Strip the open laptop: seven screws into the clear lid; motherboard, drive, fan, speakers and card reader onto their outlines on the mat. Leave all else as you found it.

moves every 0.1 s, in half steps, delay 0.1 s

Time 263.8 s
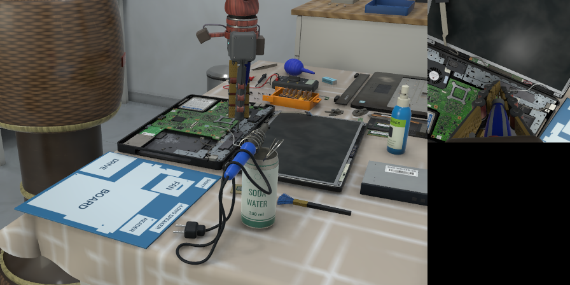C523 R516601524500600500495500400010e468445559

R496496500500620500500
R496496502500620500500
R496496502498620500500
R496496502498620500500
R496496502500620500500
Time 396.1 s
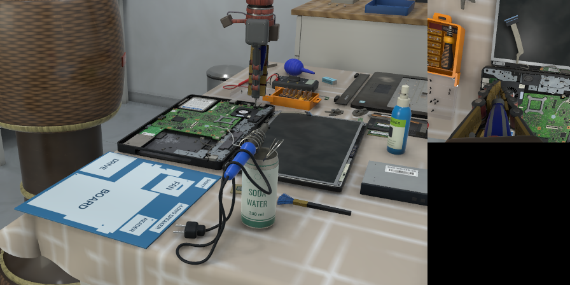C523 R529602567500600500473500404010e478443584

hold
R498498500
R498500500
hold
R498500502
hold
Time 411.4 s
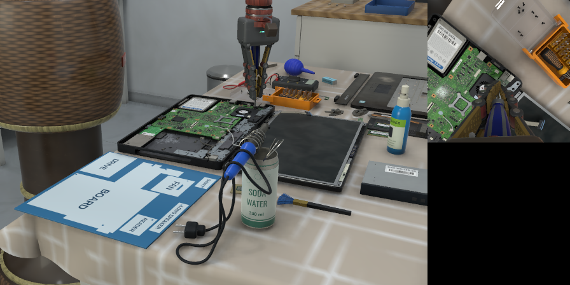C523 R529602568500600500587500549010e478443584

hold
hold
hold
R498496500
R498494500500508500500
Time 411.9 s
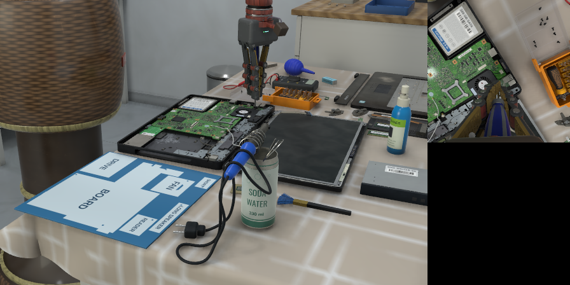C523 R529602568500600500580500561010e478443584

R498494500500546500500
R500494500498590500500
R500496500498616500500
R500496500500620500500
R500496500500620500500
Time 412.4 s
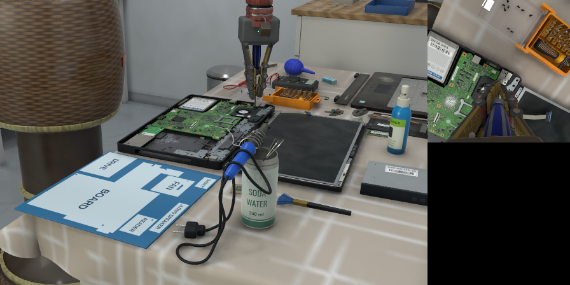C523 R529602567500600500600500503010e478443584

R500496500500620500500
R500496500500618500500
R498496500500618500500
R498496500500620500500
R498496500498620500500
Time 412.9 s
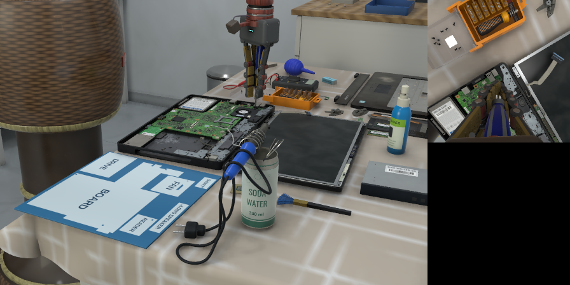C523 R529602567500600500553500415010e478443584

R498496500498620500500
R498496500500620500500
R498496500500620500500
R496496500500620500500
R496498500500620500500
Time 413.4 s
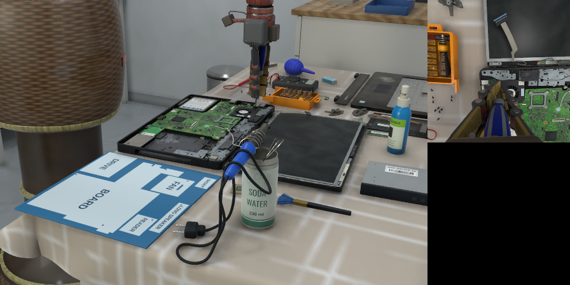C523 R529602567500600500444500417010e478443584

R496498500500620500500
R498496502500620500500
R498496502500620500500
R496496502500620500500
R496496502498620500500
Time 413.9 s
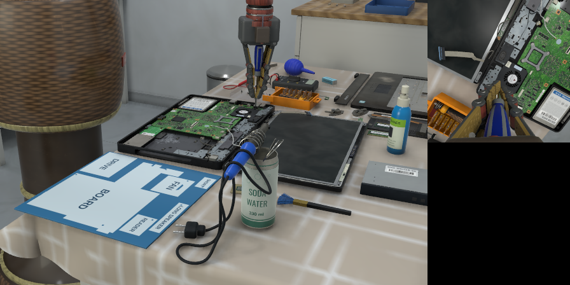C523 R529602567500600500400500497010e477443584

R496496502498620500500
R498496502498620500500
R498498502500620500500
R498498502500612498500
R498500502500572498500
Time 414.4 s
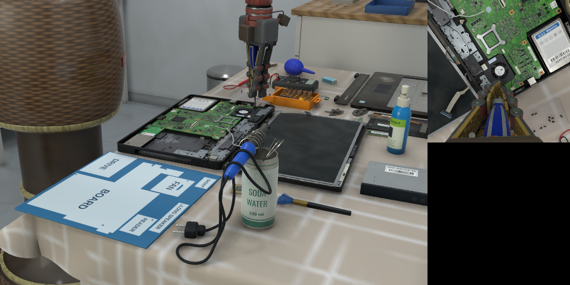C523 R529602567500600500455500589010e477443584

R498498502500530500500
R498498502
R498500502500492500500
R498498500500454500500
R498498500500410500500
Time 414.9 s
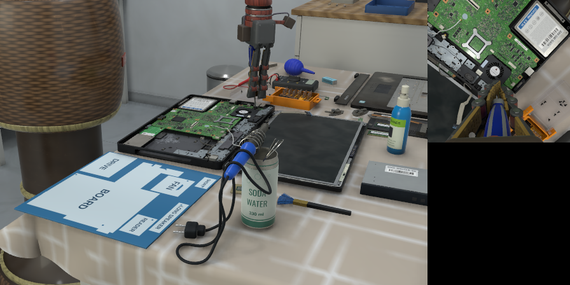C523 R529602567500600500457500590010e477443584

R498498500500386500500
R498498500500380500500
R498498500500380500500
R498498500500380500500
R500498500500382498500
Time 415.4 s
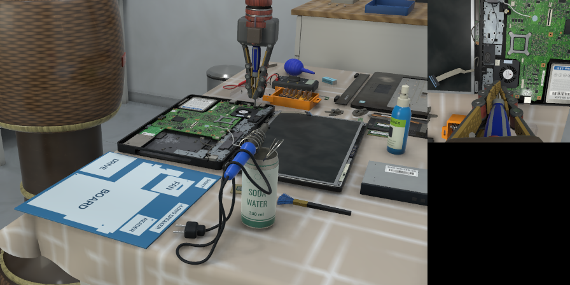C523 R529603567500600500400500510010e478444584

R500496500500388500500
R500496500500428500500
R500496502500470500500
R498496502
hold
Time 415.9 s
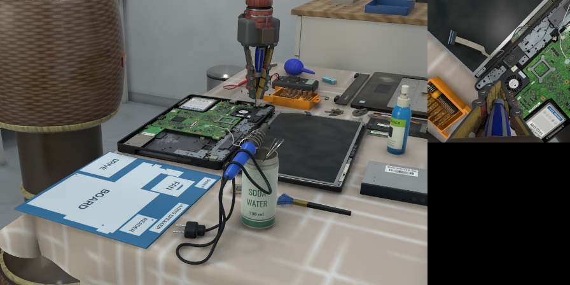C523 R529603567500600500409500458010e478444584

hold
R496478492500520500500
R495464480500546500500
R496466466500576500500
R492486460500596500500
R495496454500608500500
